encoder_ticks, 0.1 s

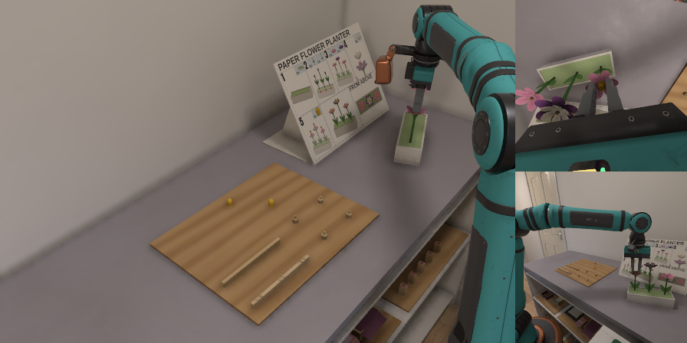R joints 29 11 86 0 83 -74, 678 -345 168, 0 0 -100, -70 72 0, 18. Camera -219 568 819, 73 -36 -58, -45 -89 -1
2381,2168,3030,2051,2992,1210,18

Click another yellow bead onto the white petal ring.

2380,2166,3017,2051,3007,1212,18
